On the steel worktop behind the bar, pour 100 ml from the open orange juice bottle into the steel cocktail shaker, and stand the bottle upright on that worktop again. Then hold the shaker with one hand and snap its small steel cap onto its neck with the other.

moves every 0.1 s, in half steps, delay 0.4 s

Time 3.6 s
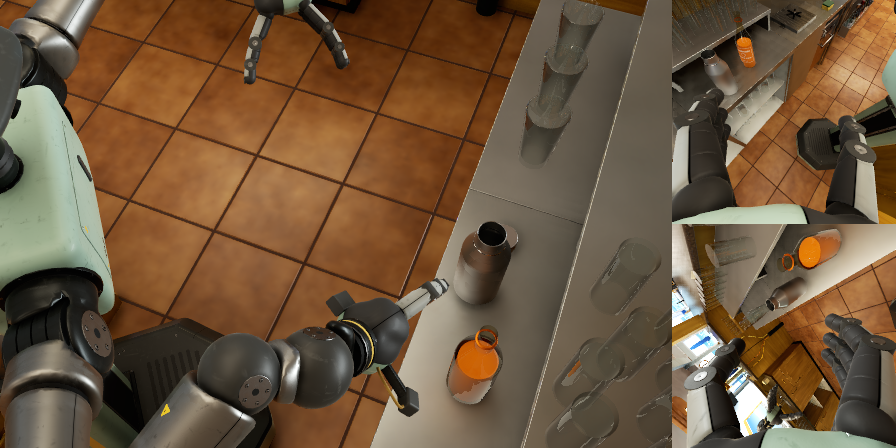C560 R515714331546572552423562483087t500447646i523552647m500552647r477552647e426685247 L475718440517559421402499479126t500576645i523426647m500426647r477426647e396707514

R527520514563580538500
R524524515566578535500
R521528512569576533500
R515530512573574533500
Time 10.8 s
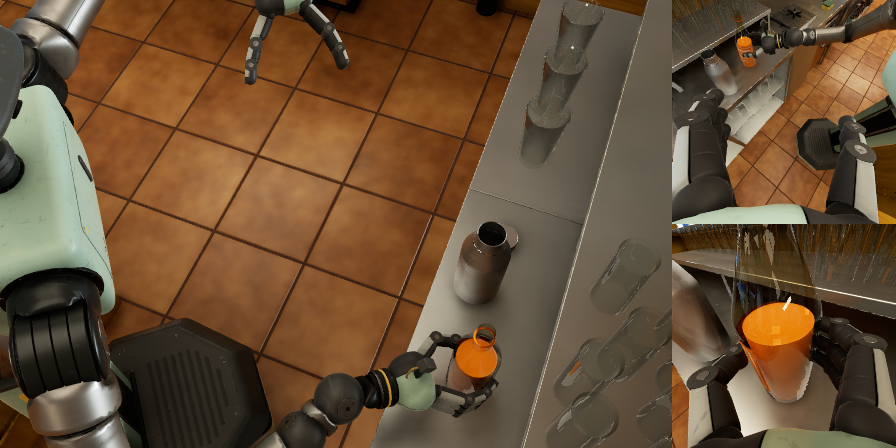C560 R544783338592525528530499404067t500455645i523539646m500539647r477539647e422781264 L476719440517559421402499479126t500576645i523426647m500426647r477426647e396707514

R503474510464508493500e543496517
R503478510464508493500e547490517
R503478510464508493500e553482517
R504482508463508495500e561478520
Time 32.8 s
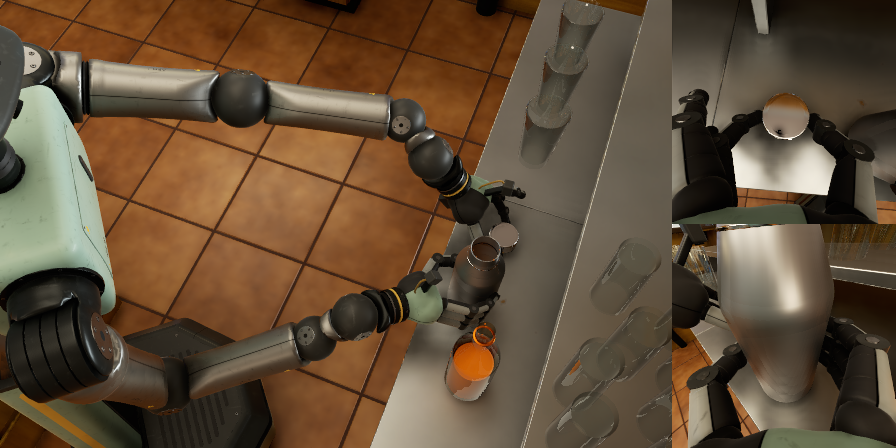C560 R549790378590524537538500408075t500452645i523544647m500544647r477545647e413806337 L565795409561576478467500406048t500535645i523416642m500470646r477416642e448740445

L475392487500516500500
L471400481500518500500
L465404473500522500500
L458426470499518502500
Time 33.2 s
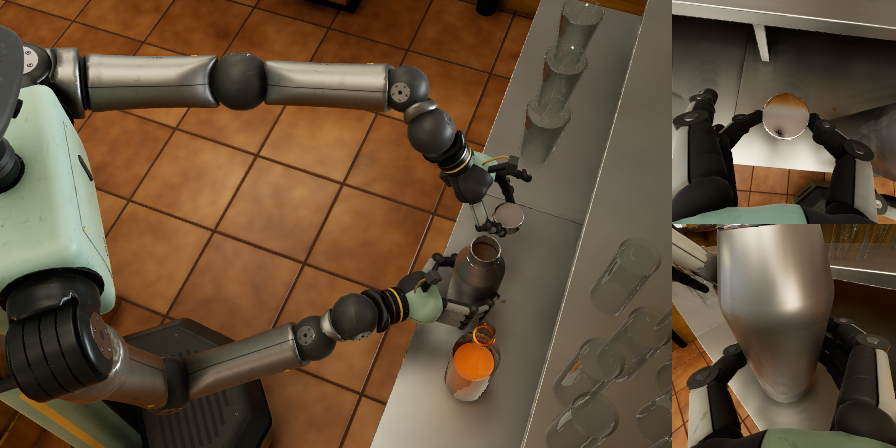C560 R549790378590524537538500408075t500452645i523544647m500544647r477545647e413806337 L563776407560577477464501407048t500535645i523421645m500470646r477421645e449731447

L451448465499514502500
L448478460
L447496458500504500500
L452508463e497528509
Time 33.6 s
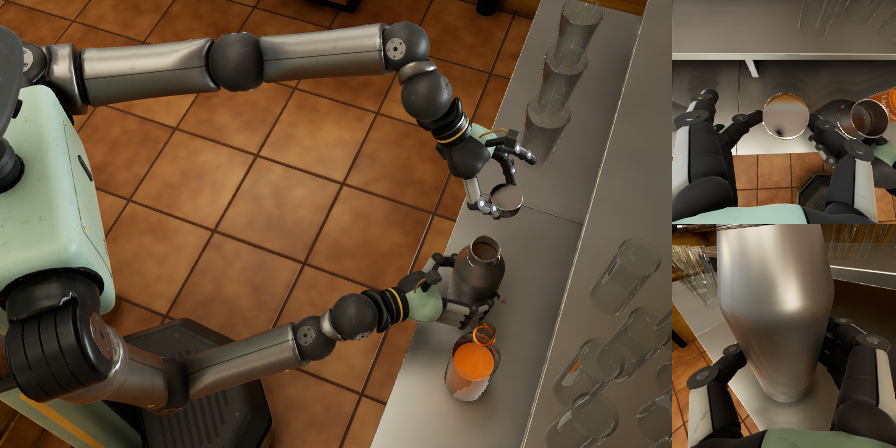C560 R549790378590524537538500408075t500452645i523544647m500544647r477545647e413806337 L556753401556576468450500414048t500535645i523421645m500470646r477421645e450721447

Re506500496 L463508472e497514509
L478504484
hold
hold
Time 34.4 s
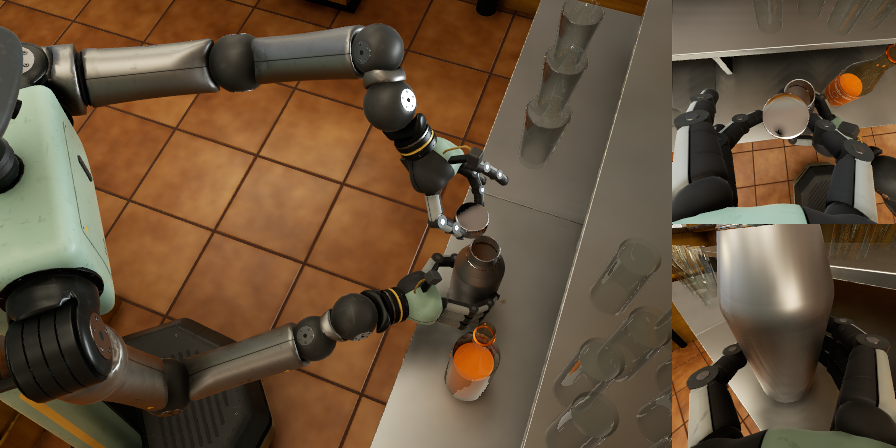C560 R549790378590524537538500408075t500452645i523544647m500544647r477545647e413806336 L543751390555577466447500416048t500535645i523421645m500470646r477421645e449727450

L505500485
L511502474
L517502466
L517500466
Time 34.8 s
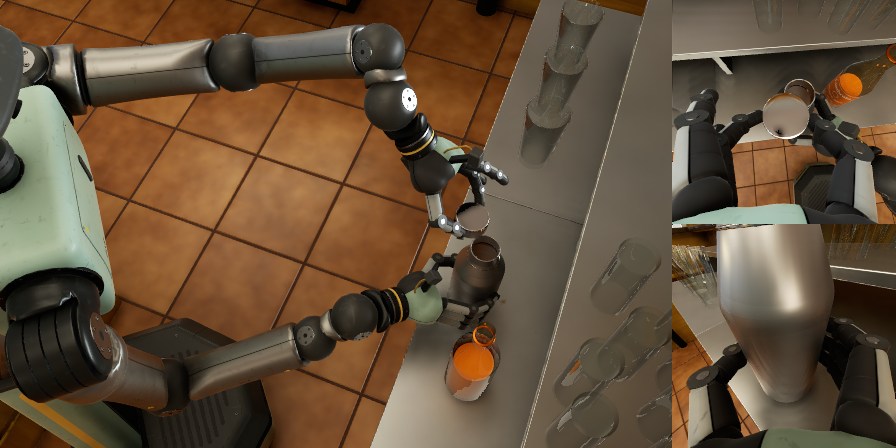C560 R549790378590524537538500408075t500452645i523544647m500544647r477545647e413806336 L543752390554577466446500416048t500535645i523421645m500470646r477421645e449727450

L513500471501500498500
L507502481
L503504492
L498506499
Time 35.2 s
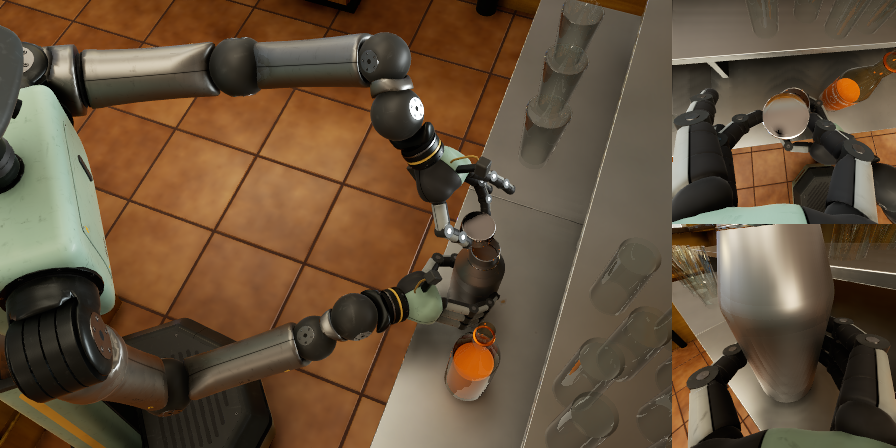C560 R549790378590524537538500408075t500452645i523544647m500544647r477545647e413806336 L546752384554577466446500416048t500535645i523421645m500470646r477421645e450724443

L497510501498500499500
L497514501
L497514501
L496510501
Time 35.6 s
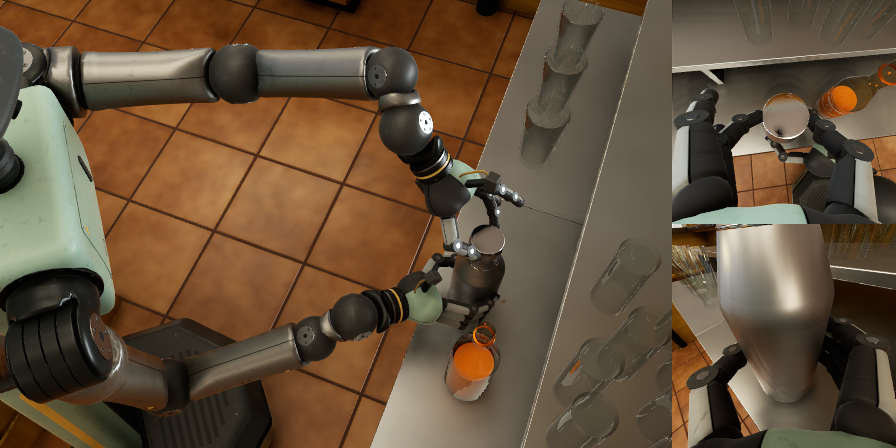C560 R549790378590524537538500408075t500452645i523544647m500544647r477545647e413806336 L548753380555577466446501416048t500535645i523421645m500470646r477421645e451724441

L495504502
hold
L497498501
hold
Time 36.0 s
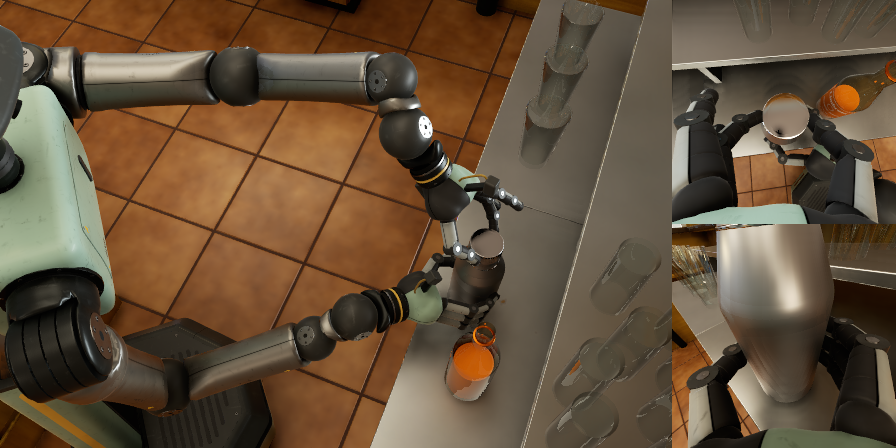C560 R549790378590524537538500408075t500452645i523544647m500544647r477545647e413806336 L548756380555576465446500416048t500535645i523421645m500470646r477421645e450727442

hold
hold
hold
L499498502
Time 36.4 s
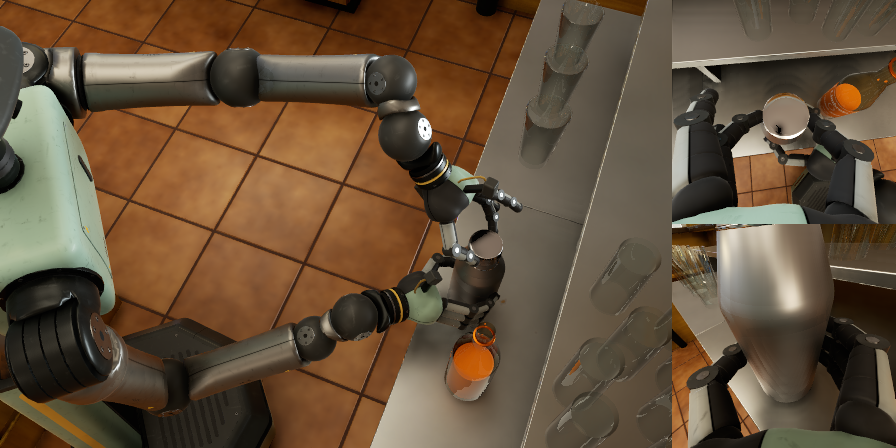C560 R549790378590524537538500408075t500452645i523544647m500544647r477545647e413806336 L548757380555576465446500416048t500535645i523421645m500470646r477421645e450727442

hold
hold
hold
L497506501t500485497i500499499m500522494r500499499
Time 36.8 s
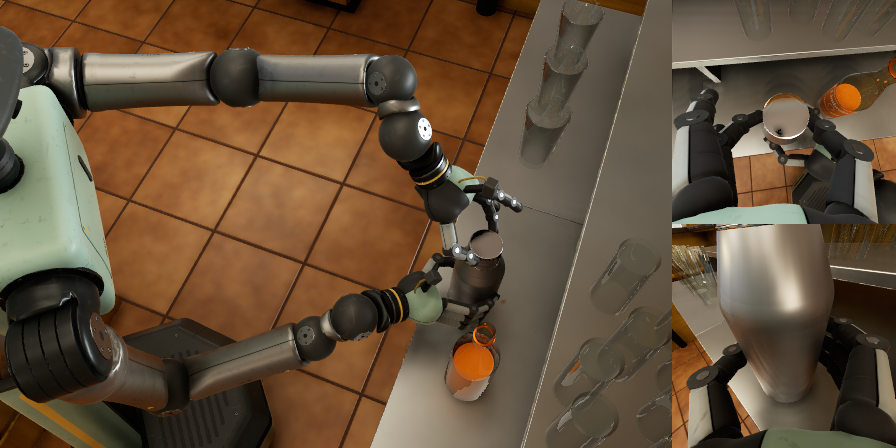C560 R549790378590524537538500408075t500452645i523544647m500544647r477545647e413806336 L548757380555576465446500416048t500535645i523421645m500470646r477421645e450727442

L497512501t500477494m500533488
L497512501t500476493i500500499m500534487r500500499
L497512501t500476493i500501500m500534487r500501500
L496514501
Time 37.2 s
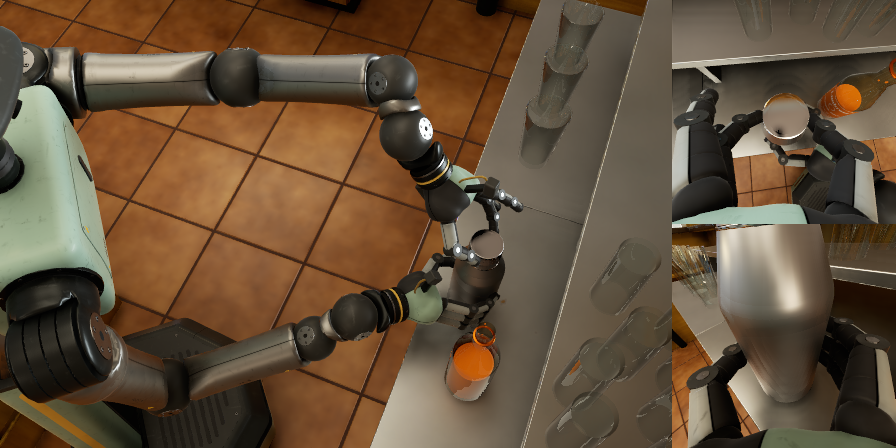C560 R549790378590524537538500408075t500452645i523544647m500544647r477545647e413806336 L549757381555576465446500416048t500535645i523421645m500470646r477421645e450727442

L497514503i500501501m500535487r500501501
L497520503
L499524502
L499528502
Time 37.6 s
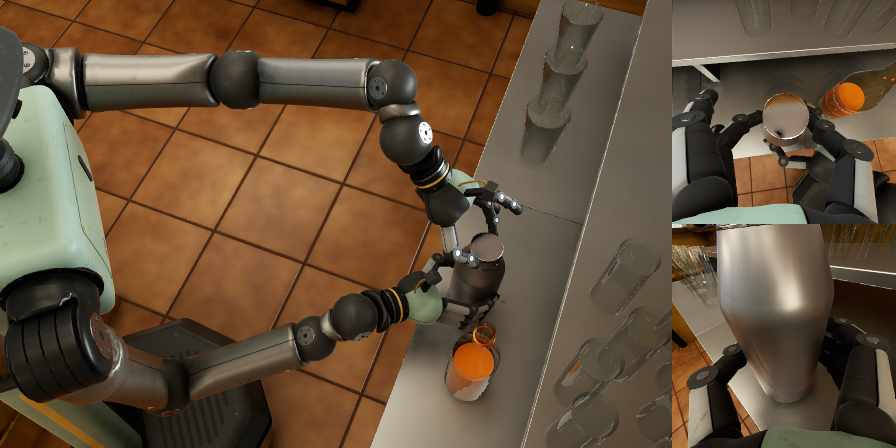C560 R548790378590524537538500408075t500452645i523544647m500544647r477545647e413806336 L549760380555576465446500416046t500534645i523421644m500470646r477421644e450729442

L499532504
L499534504
L499538504
hold
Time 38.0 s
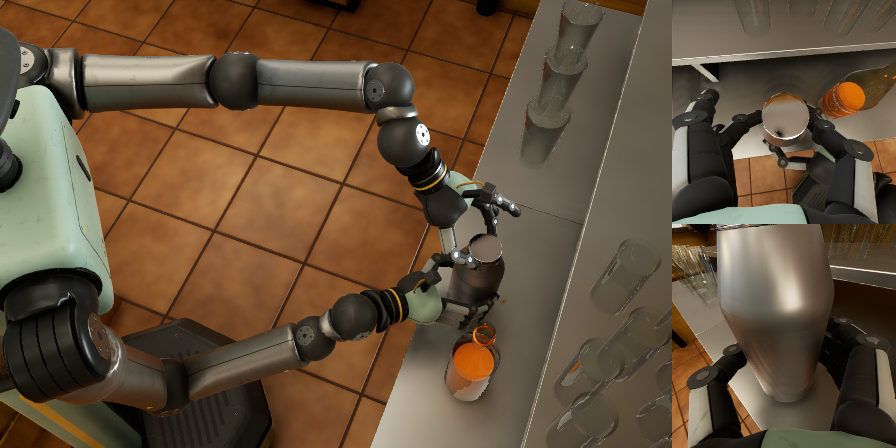C560 R548790378590524537538500408075t500452645i523544647m500544647r477545647e413806336 L548760380556575465446500416046t500534644i523422645m500470646r477422645e450730443

hold
L501530504
L499522504
L499516502
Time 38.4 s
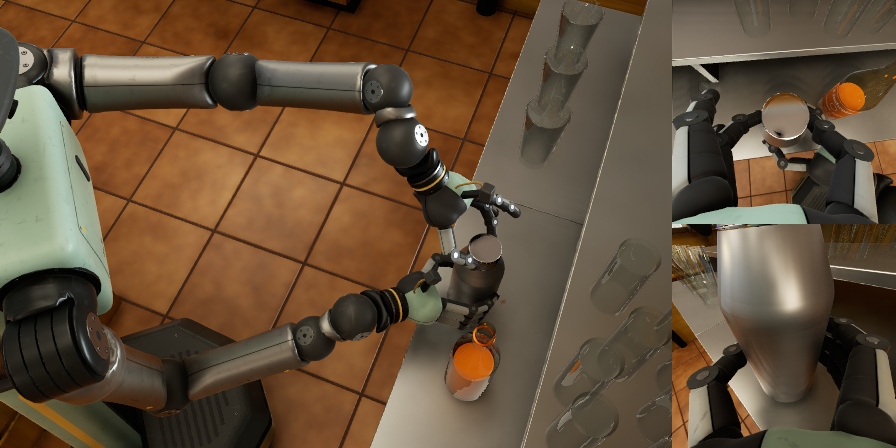C560 R548790378590524537538500408075t500452645i523544647m500544647r477545647e414806336 L548761380556575464446500416046t500534644i523422645m500470646r477422645e450731443

L499510502
L499506504
L499502502
L497500501
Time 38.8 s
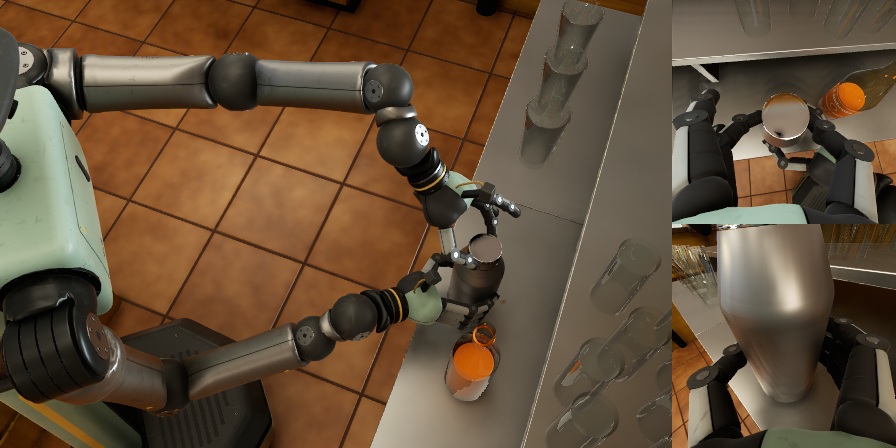C560 R548790378590524537538500408075t500452645i523544647m500544647r477545647e414806336 L548760380556575465446500416046t500534644i523422645m500470646r477422645e450730443

L497500501
hold
hold
L497496501
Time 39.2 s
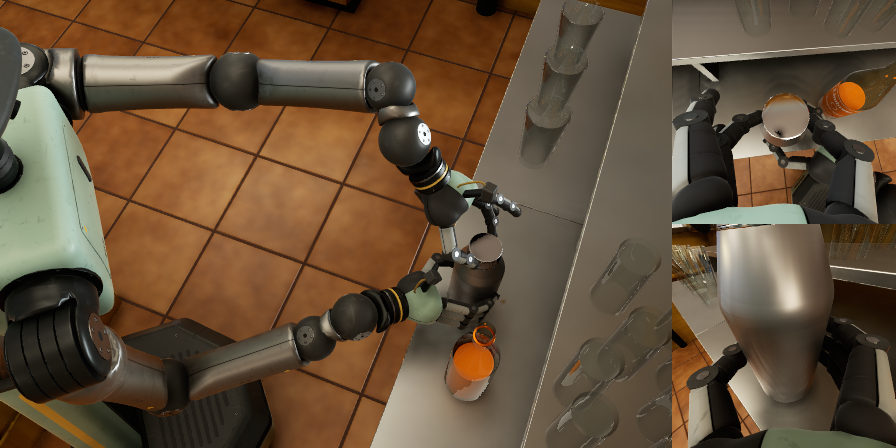C560 R548790378590524537538500408075t500452645i523544647m500544647r477545647e413806336 L549760380555576465446500416046t500534644i523422645m500470646r477422645e450729442

L497492501
hold
hold
hold
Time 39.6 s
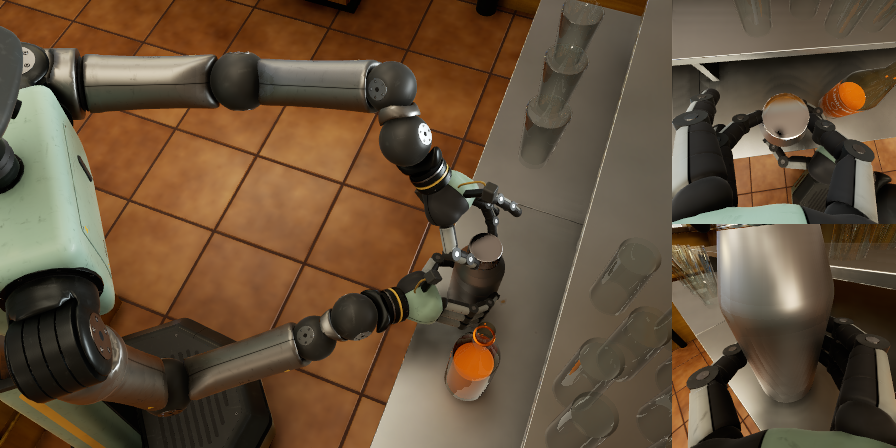C560 R548790378590524537538500408075t500452645i523544647m500544647r477545647e413806336 L549760380555576465446500416046t500534644i523422645m500470646r477422645e450729442

R497496501 L496498501
hold
hold
hold
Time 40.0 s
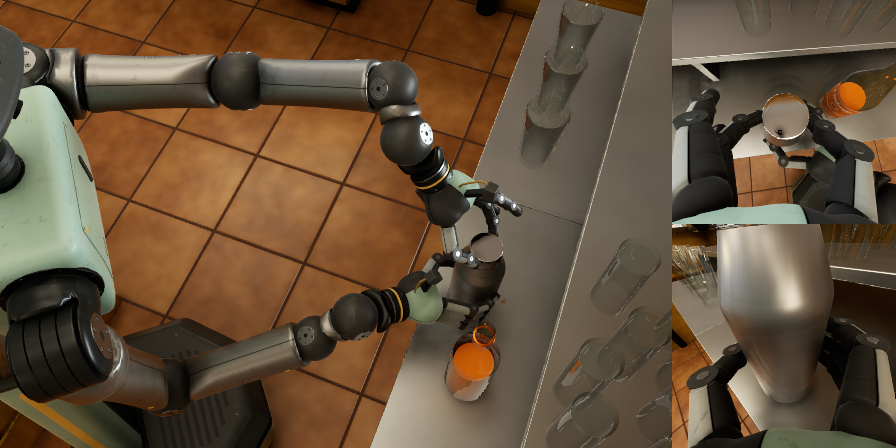C560 R549790378590524537538500408075t500452645i523544647m500544647r477545647e413806336 L549760380555576466446500416046t500534644i523422645m500470646r477422645e450729442

hold
hold
hold
hold
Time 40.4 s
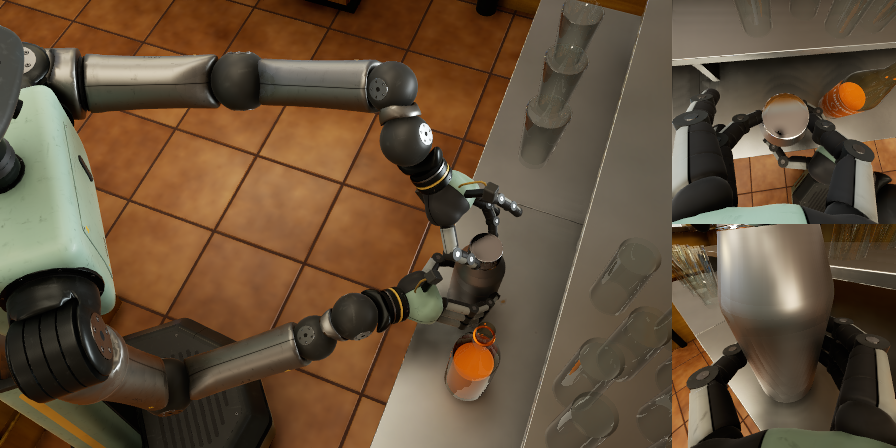C560 R549790378590524537538500408075t500452645i523544647m500544647r477545647e413806336 L549760380555576466446500416046t500534644i523422645m500470646r477422645e450729442

Rt500523497i500486498m500486498r500487499 Lt500478494m500533487
Rt500511500i500493500m500494500r500494500 Lt500489498m500517496
Rt500499500i500500501m500500501r500500501 Lt500501500m500500501
Ri500501500m500501500r500501500 Lm500499500
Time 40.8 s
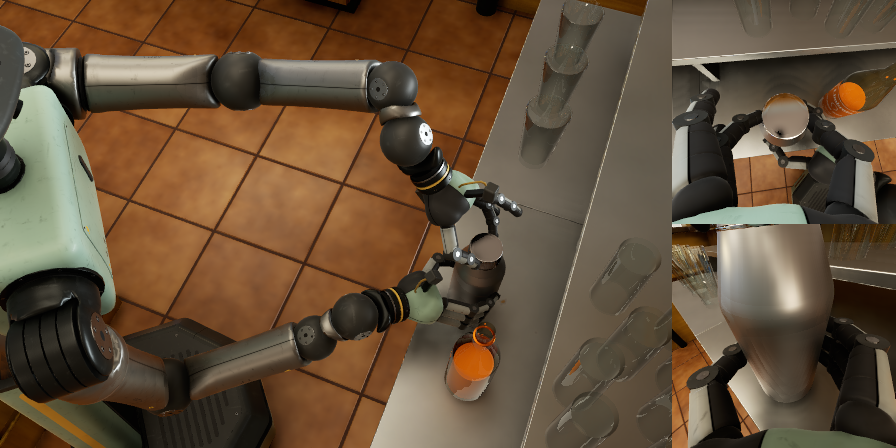C560 R549790378590524537538500408075t500452645i523544647m500544647r477545647e413806336 L549760380555576466446500416046t500534644i523422645m500470646r477422645e450729442

Ri500501500m500501500r500501500 Lt500501500
R497498501t500499500r500501500
Ri500501500m500501500r500502500 Lt500501500m500499500
Rt500495500i500506500m500506500r500506500 Lt500505500i500497499m500495500r500497499
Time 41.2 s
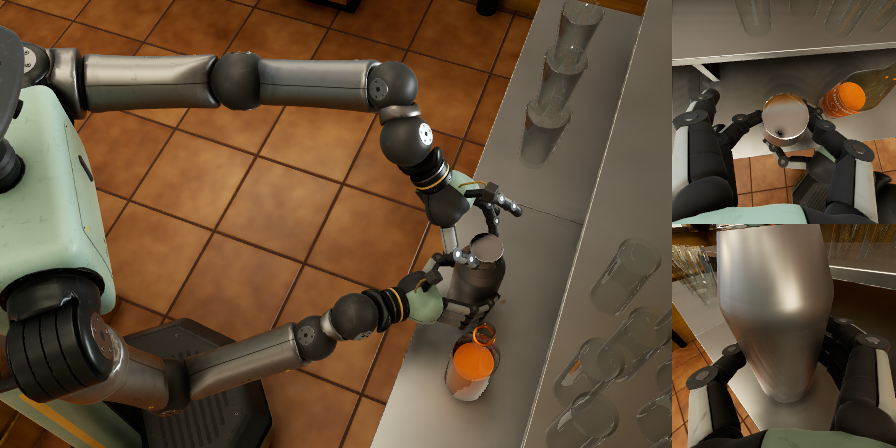C560 R549790378590524537538500408078t500450645i523545647m500546647r477546647e413806336 L549760380555576466446500416050t500536644i523422645m500468647r477422645e450729442

Rt500490500i500510500m500509500r500509500 Lt500510500i500487493m500489500r500487493
Ri500510500m500510500r500509500 Lt500513500i500485491m500487500r500485491
Rt500494499 Lt500509500i500486492m500491500r500486492
Rt500498499 Lt500504500i500487491r500487491
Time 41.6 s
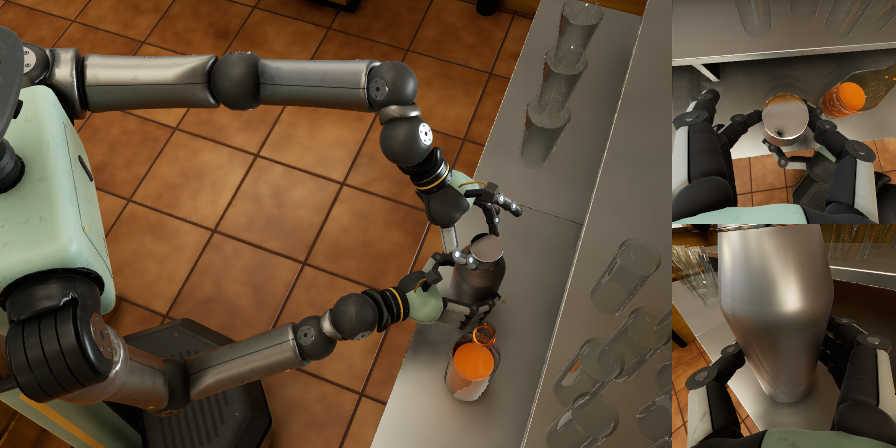C560 R549790378590524537538500408081t500449645i523547647m500547647r477548647e413806336 L549760380555576465446500416053t500537644i523421645m500467647r477421645e450729442

Li500490492r500490492
Li500493494r500493494
hold
R485498495 L495486502
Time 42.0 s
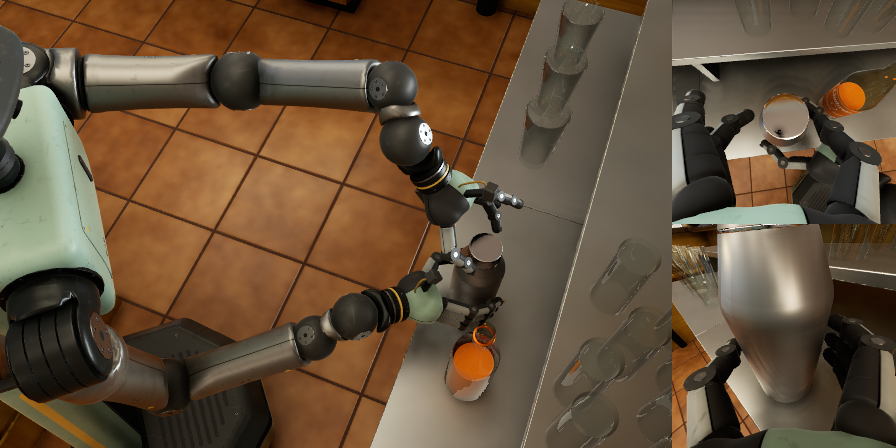C560 R549790378590524537538500408098t500441645i523556647m500557647r477556647e413806336 L549760380555576465446500416074t500547645i523407637m500456647r477407637e450729442

R466496488 L494466504
R444492480 L487440506499500497500
R424490470 L477418511498502495500
R410488466 L465408521495506492500
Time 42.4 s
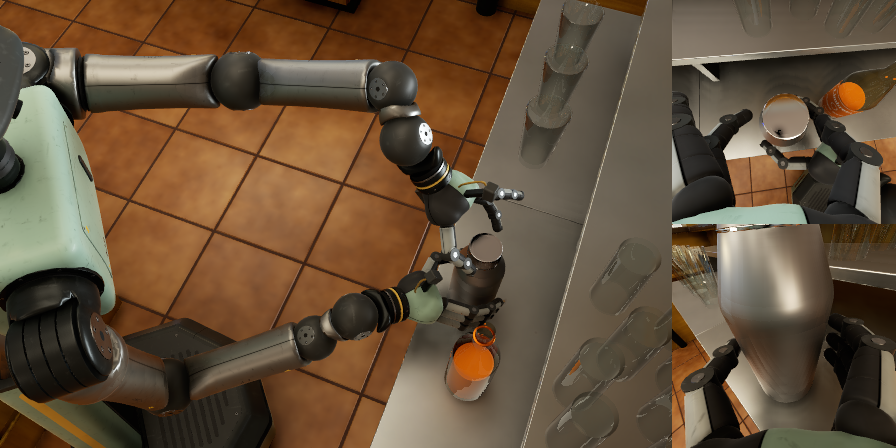C560 R548790378590524537538500408098t500441645i523557647m500557647r477557647e412806336 L549760380555576465446500416074t500547645i523398630m500455647r477398630e450728442

R410486466 L453414530491508488500
R424488470 L455430531491508488500
R444490480 L467454522493508491500
R465494485 L483474511496506494500e496510516
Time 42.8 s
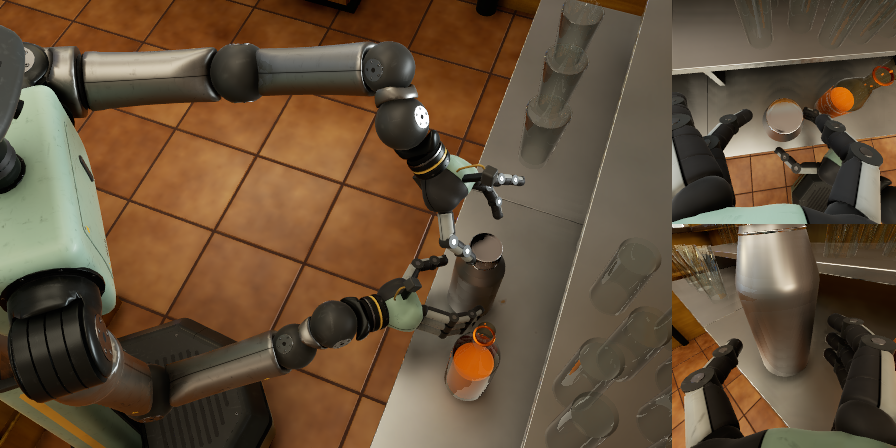C560 R535789372590524537538500408098t500441645i523557647m500557647r477557647e398807332 L546746382556574464445501416074t500547645i523398630m500455647r477398630e450724445

L494488504e499506502
R498498499
hold
hold
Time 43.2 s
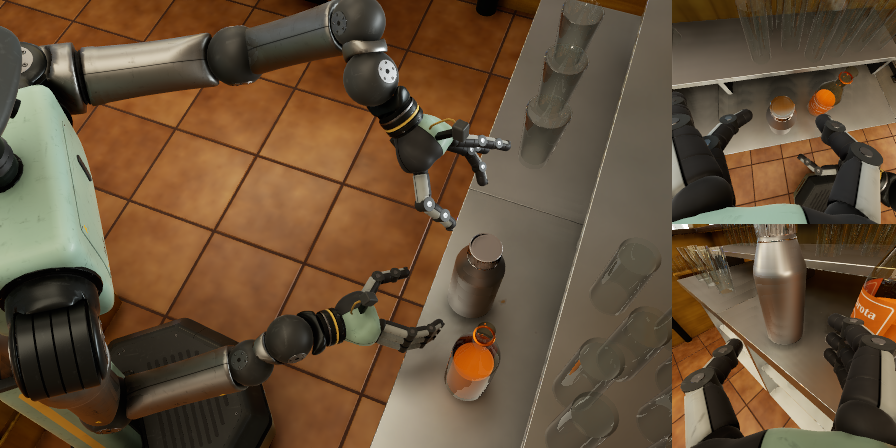C560 R520786366590524537538500408098t500441645i523557647m500557647r477557647e386807328 L538732388560567456441500419074t500547645i523398630m500455647r477398630e449726453

hold
hold
hold
hold
